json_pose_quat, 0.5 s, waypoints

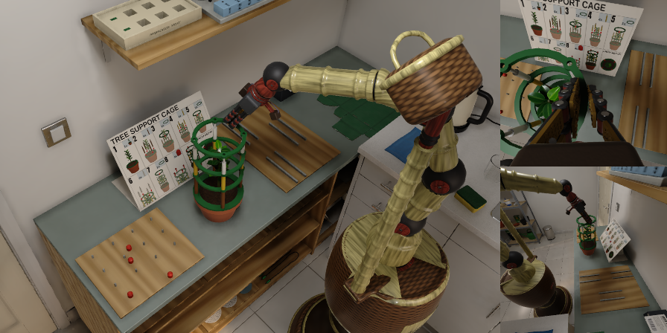R 558 320 401, 45 22 -86, 44 -90 0, 12. Camera -411 935 1463, 54 -39 -75, -53 -85 6
{"arm": {"position": [0.558, 0.320, 0.401], "rotation": [0.059, -0.939, -0.220, -0.255], "gripper": 0.012}}

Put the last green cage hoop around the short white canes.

{"arm": {"position": [0.558, 0.320, 0.392], "rotation": [0.060, -0.939, -0.224, -0.255], "gripper": 0.000}}
